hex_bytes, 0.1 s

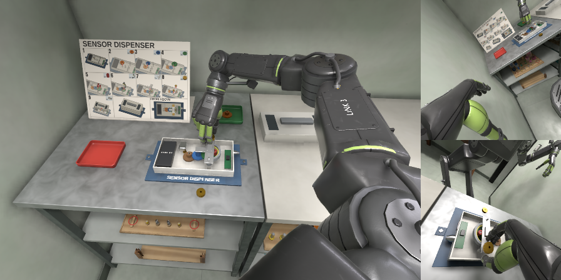R 3 466 485, 0 100 1, -45 1 -89, 31, tips 15 24 125, 24 69 126, 6 70 125, -10 41 60, -22 40 55. L -480 268 -125, 0 100 0, 7 0 -100, 96, tips 15 12 123, 21 -106 124, 4 -106 125, -13 -107 122, -28 -104 102. Base. Head -36 45. Camera 1343, 0 71 70, 100 0 0

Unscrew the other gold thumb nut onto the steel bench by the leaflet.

8077FD8037FB7F4A90AEA8008008008008008008007F37FD80080480E80280380D800800800800800800000800800800800800800800800800800800800800800800800800800800800
